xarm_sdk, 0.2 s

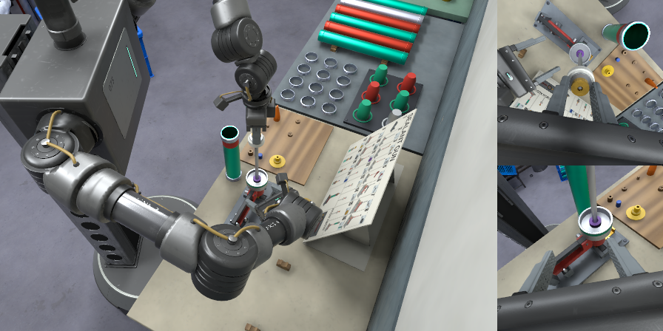R 465 -121 155, -46 65 -60, 82 57 0, 76. L 448 -36 325, 0 0 -100, -2 100 0, 31. Base. Camera 472 -693 1109, -4 58 -82, 100 4 -2
right.set_servo_cartesian([465.3, -121.3, 154.9, -179.9, -53.0, 124.7])
right.set_gripper_position(586)
left.set_servo_cartesian([448.1, -36.5, 324.5, -180.0, -0.2, -178.6])
left.set_gripper_position(240)
base.move(0.0, 0.0, 0.0)

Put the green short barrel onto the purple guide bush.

right.set_servo_cartesian([465.2, -121.3, 154.9, -179.9, -52.9, 124.7])
left.set_servo_cartesian([448.4, -36.5, 336.4, -179.5, -0.3, -178.1])
left.set_gripper_position(294)
